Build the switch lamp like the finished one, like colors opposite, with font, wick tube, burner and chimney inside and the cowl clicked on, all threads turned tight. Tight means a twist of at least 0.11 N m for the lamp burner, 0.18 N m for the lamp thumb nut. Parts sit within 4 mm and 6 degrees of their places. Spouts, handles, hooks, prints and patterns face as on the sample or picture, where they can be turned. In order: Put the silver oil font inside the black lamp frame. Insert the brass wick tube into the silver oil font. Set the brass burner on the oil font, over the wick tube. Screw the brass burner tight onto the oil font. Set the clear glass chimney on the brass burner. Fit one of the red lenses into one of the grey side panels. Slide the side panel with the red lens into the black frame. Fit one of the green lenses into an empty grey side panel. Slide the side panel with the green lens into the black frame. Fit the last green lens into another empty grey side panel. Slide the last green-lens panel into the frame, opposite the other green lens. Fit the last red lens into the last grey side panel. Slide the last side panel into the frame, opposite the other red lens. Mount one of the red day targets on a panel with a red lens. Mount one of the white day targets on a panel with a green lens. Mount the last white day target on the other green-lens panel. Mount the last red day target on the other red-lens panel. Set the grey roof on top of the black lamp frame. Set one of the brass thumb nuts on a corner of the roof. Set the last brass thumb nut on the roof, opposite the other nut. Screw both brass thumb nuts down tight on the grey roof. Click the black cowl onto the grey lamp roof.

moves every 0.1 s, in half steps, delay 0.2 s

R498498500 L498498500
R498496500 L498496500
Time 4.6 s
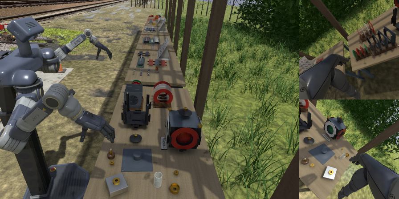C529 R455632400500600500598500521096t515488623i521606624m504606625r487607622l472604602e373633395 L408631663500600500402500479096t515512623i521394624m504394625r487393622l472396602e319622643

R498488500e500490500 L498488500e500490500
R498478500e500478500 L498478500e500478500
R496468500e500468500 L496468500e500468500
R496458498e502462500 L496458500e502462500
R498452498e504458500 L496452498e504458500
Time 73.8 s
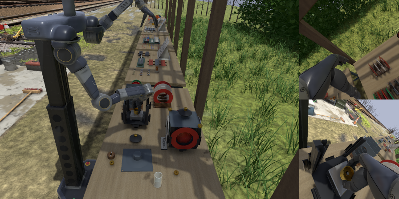C529 R488686541500600500461500592042t514518624i523575625m506575625r490541558l479540553e442634475 L504558654500600500400500503096t515512623i521394624m504394625r487393622l472396602e418555654

R496500498500602500500t503516497r500501499l500501499
R496500498500600500500
R496500500500592500500
R496500500498586498500
R496500500498582500500
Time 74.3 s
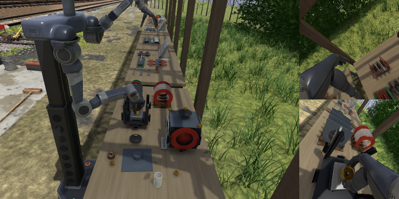C529 R488686541499600501552500585042t515518624i523576625m506576625r490542556l478542551e415642473 L504558655500600500400500503096t515512623i521394624m504394625r487393622l472396602e418555654

R496500500498582500500
R496500500498582500500
R496500500498584500500
R496500500498588500500
R496500500498594500500
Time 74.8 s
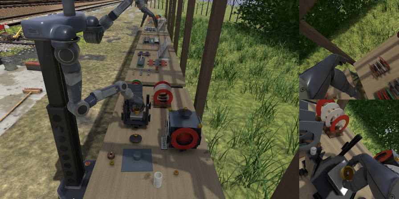C529 R487686541499600501597501524042t515518624i523576625m506576625r490542556l478542551e410642473 L504558655500600500400500503096t515512623i521394624m504394625r487393622l472396602e418555654

R498500500498598500500
R498500500498602500500
R498498500500600500500
R498498500500568502500
R498498500500528502500
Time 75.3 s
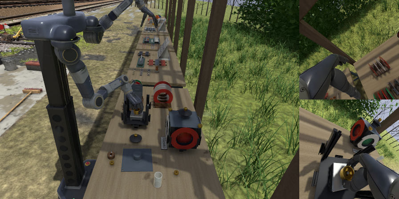C529 R488686541501600501579500439042t515518624i523576625m506576625r490542556l478542551e428639485 L504558655500600500400500503096t515512623i521394624m504394625r487393622l472396602e418555654

hold
hold
Rt501513498i500493499m500493499
Rt500505500i500497500m500497500
Rt500499500i500501500m500501500
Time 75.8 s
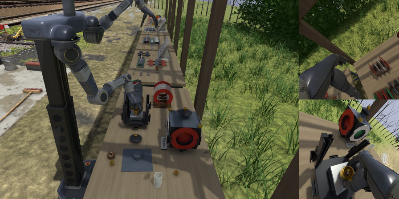C529 R487686541500600501564501423042t516518624i523576625m506576625r490542556l478542551e433636492 L504558654500600500400500503096t515512623i521394624m504394625r487393622l472396602e418555654

Rt500498500i500502500m500502500
R498498500500500500500t500497500i500503500m500503500
Rt500496500i500504500m500504500
Rt500496500i500504500m500504500r500499502l501498502
Rr500498506l501497503
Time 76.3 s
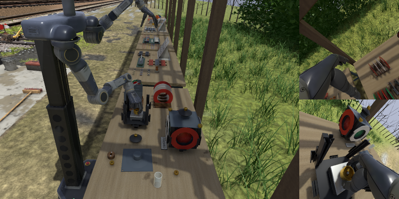C529 R488686542500600500564500423048t516515624i524579625m506579625r490542556l478542551e433635492 L504558655500600500400500503096t515512623i521394624m504394625r487393622l472396602e418555654

Rt500498500l500498505
hold
Rr500500502l500500503
Rr500500502
R498498498500498500500l501500502
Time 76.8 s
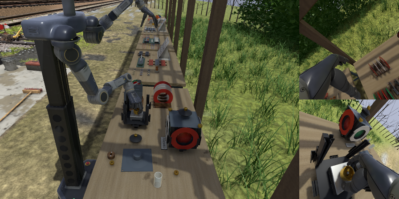C529 R488686542500600500564500423055t515512624i524582625m506582625r490540562l478539556e433635492 L504558655500600500400500503096t515512623i521394624m504394625r487393622l472396602e418555654

R498500496500466500500r500500502
R498500496500424500500r500500502l500500502
R494500494500402500500
R494498496502398498500l500500501
R496498498502402498500
R498498498500408498500
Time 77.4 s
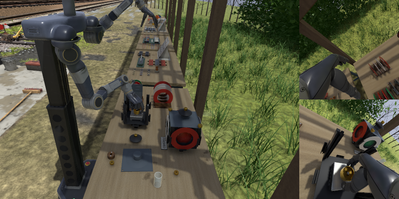C529 R487686541499600500592501460056t515511624i524582625m506582625r490540565l478539559e425640482 L504558655500600500400500503096t515512623i521394624m504394625r487393622l472396602e418555654

R500500498500412498500
R500500498502416498500
R500498498502418498500
R500498496500418498500
R500500496500416500500
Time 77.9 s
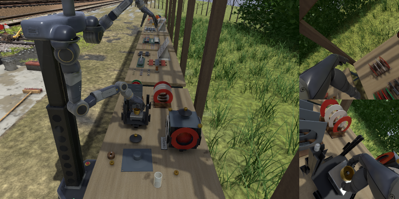C529 R487686541499600500590500544056t515511624i524582625m506582625r490540566l479539559e410642473 L504558655500600500400500503096t515512623i521394624m504394625r487393622l472396602e418555654

R498500496500412500500
R498498498500404500500
R498498500500398500500
R498498500502396500500
R498500498502396500500
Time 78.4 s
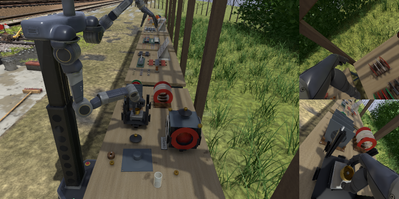C529 R488686541500600500530500595056t515511624i524582625m506582625r490540566l479539559e419641473 L504558654500600500400500503096t515512623i521394624m504394625r487393622l472396602e418555654

R496500498500398500500
R496498498500398500500
R498498498500396500500
R498496500502420500500
R498496500502462500500
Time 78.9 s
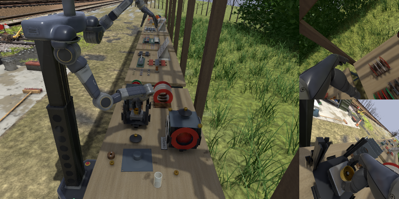C529 R488686541500600500439500579056t515511624i524582625m506582625r490540566l479539559e446631476 L504558655500600500400500503096t515512623i521394624m504394625r487393622l472396602e418555654

hold
hold
hold
hold
Rt500504500i500496500m500496500
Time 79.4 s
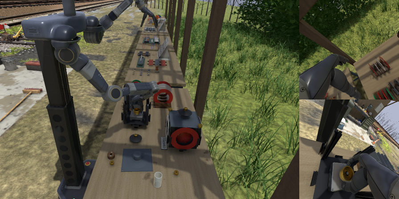C529 R488686541500600501415499552056t515511624i524582625m506582625r490540566l479539559e455625482 L504558655500600500400500503096t515512623i521394624m504394625r487393622l472396602e418555654

Rt500507500i500493500m500492500
Rt500506500i500498500m500498500
Rt499502500i500497500m500497500
Rt499499500i500495500m500499500
Rm500499500
